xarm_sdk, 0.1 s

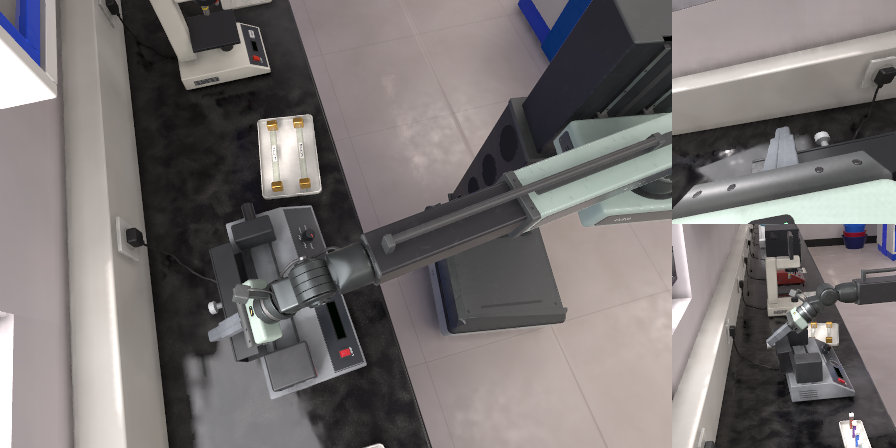R 310 -938 1049, 19 -77 -61, -97 -24 0, 0. Camera 418 -716 1855, -36 4 -93, 10 100 0
arm.set_servo_cartesian([310.2, -937.9, 1048.6, 179.5, -52.8, -75.9])
arm.set_gripper_position(0)

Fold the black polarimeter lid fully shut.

arm.set_servo_cartesian([309.9, -963.9, 1025.5, 180.0, -46.0, -76.3])
